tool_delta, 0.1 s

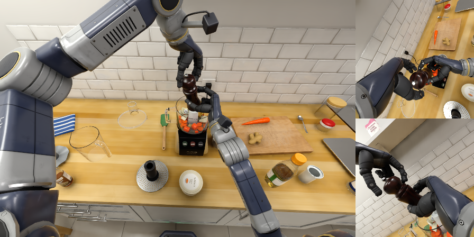R 53 324 425, -79 7 61, 56 -34 76, 35, tips 15 21 124, 23 71 125, 7 71 125, -10 43 56, -22 42 51. L 32 250 413, -10 99 -11, -63 -15 -76, 64, tips 15 -7 125, 24 -86 126, 6 -86 126, -10 -40 66, -21 -39 59. Base. Head 2 46. Camera 656, 0 72 69, 100 0 0

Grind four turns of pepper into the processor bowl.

R500500500500500500485t503522495i499489498m500490497r500500500l501499501 L499501500497527449501t500500500i500499500m500500500r500500500l500500500 B500500500 E500500
